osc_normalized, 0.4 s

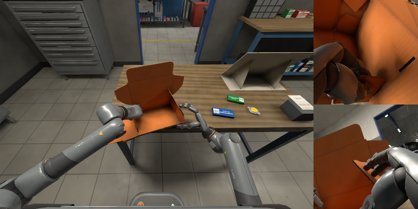R 484 -122 896, 31 93 -21, 79 -13 60, 85, tips 17 -4 123, 28 98 125, 6 98 125, -17 98 121. L 522 123 838, 44 18 -88, -42 91 -2, 0, tips 14 -41 123, 24 -54 126, 6 -54 123, -14 -42 56. Base. Head 0 49. Camera 127 0 1390, 66 0 -75, 0 -100 0

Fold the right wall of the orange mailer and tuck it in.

[-0.269, 0.115, 0.002, -0.003, 0.000, -0.260, -0.74, 0.000, 0.000, 0.000, 0.000, -0.007, -0.001, 0.000, 0.000, 0.000, 0.000, 0.000, 0.000, 0.000, 0.000, 0.000, 0.000, 0.000, 0.000, 1.00, 0.000, 0.000, 0.000, 0.000, 0.000, 0.000, 0.000, 0.000, 0.000, 0.000, 0.000, 0.000, 0.000, 0.000, 0.000, 0.000, 0.000]
